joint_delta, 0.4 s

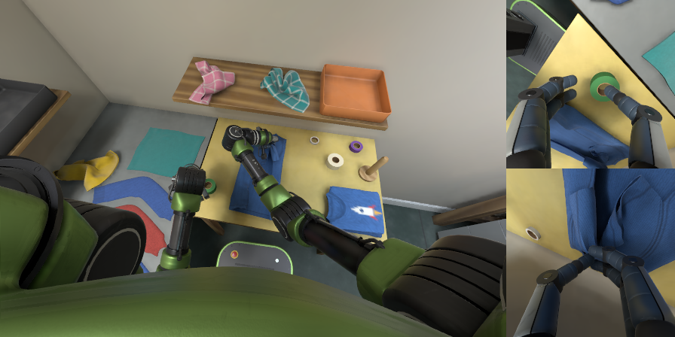R joints -40 27 68 -69 -103 -69, 606 -2 73, 43 -33 -84, -16 89 -43, 0, tips 0 -3 141, 12 6 144, -12 6 144. L joints -3 -25 140 -23 -82 -146, 340 249 86, -1 0 -100, 83 56 -1, 39, tips 0 29 145, 12 -28 147, -12 -28 147. Torso joints 595. Base. Camera 95 10 801, 45 6 -89, 13 -99 0

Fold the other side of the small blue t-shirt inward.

R492544419539497520500t500513493i500487494m500487494 L500500500500500500501t500500500i500499500m500500500 B500500500
